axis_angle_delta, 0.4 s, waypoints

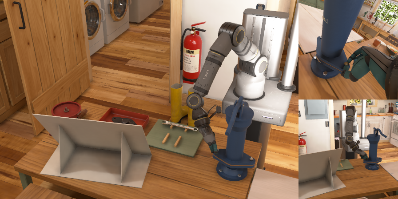R 509 -33 75, -8 37 -93, 92 38 7, 4, tips 15 26 90, 15 48 91, 5 37 54. Base. Camera 1646 207 1035, -77 -36 -53, -41 91 -2

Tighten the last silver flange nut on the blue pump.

position: -0.2 -0.1 -0.1; rotation: 0.14 0.09 -0.99 50.5; gripper: 0.0; thumb: 0.1 0.8 -0.3; index: 0.1 -0.5 -0.3; middle: 0.0 0.1 -0.1
base: 0.0 0.0 0.0
